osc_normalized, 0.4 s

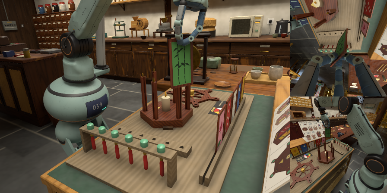R 557 -96 1149, -14 -26 -96, 82 -58 3, 1, tips 0 -11 147, 6 5 146, -6 4 146. Base. Camera 802 -658 1212, -53 77 -36, 84 54 -6

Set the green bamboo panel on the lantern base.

[-0.325, 0.256, 0.135, 0.019, 0.029, -0.407, 1.00, 0.000, 0.000, 0.000, 0.000, 0.000, 0.000, 0.000, 0.000, 0.000, 0.000, 0.000, 0.000]
